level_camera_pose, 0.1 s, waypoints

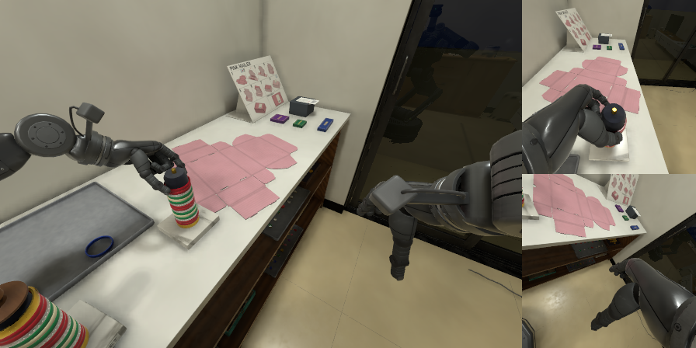R 193 289 215, 0 100 0, 0 0 100, 96, tips 15 -12 123, 21 106 124, 4 106 125, -13 107 122, -28 104 102. L -201 304 386, 61 78 -15, -23 0 -97, 38, tips 15 -9 125, 15 -82 126, 6 -43 68, -10 -41 61, -21 -40 55. Base. Camera 1266, 0 60 80, 100 0 0
R548572304500600500500500600096t500500500i500500500m500500500r500500500l500500500 L450576347561578485477500403038t500500500i500500500m500500500r500500500l500500500 B500500500

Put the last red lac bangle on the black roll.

L450576346561578485477500403023t501497500i500502500
